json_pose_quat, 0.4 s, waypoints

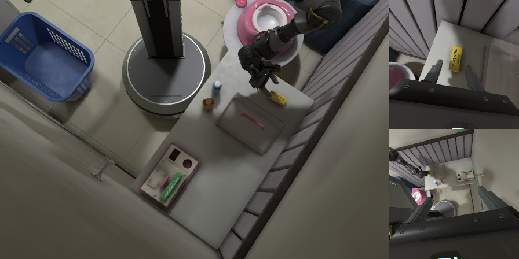R 336 -270 706, 37 60 -71, 85 -52 0, 110. L 318 487 68, 35 58 -74, 85 -52 0, 54. Base. Camera 730 143 1445, -17 1 -99, 2 100 1
{"right": {"position": [0.336, -0.270, 0.706], "rotation": [0.187, -0.806, -0.452, -0.333], "gripper": 0.110}, "left": {"position": [0.318, 0.487, 0.068], "rotation": [0.177, -0.814, -0.455, -0.316], "gripper": 0.054}, "base": [0.000, 0.000, 0.000]}

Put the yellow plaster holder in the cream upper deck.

{"right": {"position": [0.336, -0.271, 0.706]}, "left": {"position": [0.340, 0.512, 0.021], "rotation": [0.174, -0.817, -0.454, -0.311]}}
